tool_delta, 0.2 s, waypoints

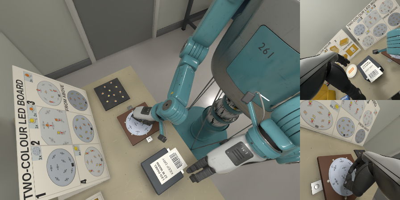R -4 653 221, 0 100 0, -91 0 42, 0, tips 18 36 106, 19 55 108, 7 44 64. L 176 438 44, 0 100 0, 85 0 53, 96, tips 15 12 123, 21 -106 124, 4 -106 125. Base. Camera 1484, 4 89 45, 100 -4 0

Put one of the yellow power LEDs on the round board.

R501499507500500501501t500502499i500497498m500500500
